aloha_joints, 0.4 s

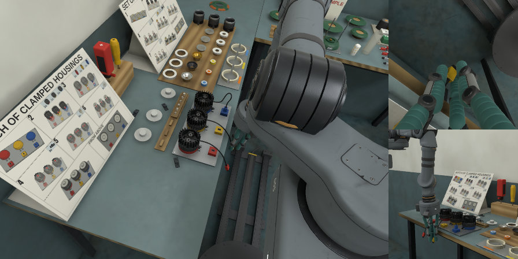R joints 36 56 82 106 -34 -10 -141, 205 -376 763, 9 2 -100, -100 4 -9, 16. Torso joints 912. Base. Camera 272 209 1521, 10 -62 -78, -96 -28 10
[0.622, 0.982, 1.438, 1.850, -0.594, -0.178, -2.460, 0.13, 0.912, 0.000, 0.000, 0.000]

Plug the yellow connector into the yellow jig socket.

[0.593, 1.035, 1.265, 2.027, -0.574, -0.220, -2.390, 0.06, 0.912, 0.000, 0.000, 0.000]
